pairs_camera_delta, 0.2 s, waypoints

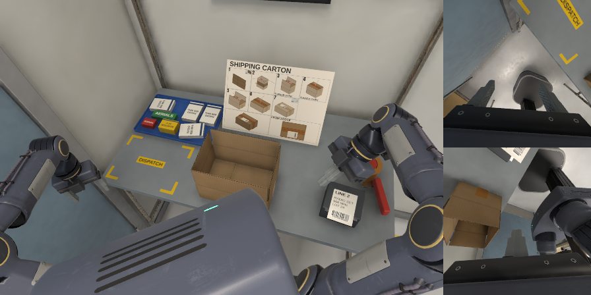R 272 90 756, -47 64 61, 25 75 -61, 0. L -410 141 889, 10 60 79, 92 -36 16, 86. Base. Camera 1832, -10 -60 -79

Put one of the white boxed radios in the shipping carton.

R: position x=+1 y=+1 z=-1 | L: position x=+1 y=+0 z=-1 | base forward=+4 left=+4 turn_left=-0.8
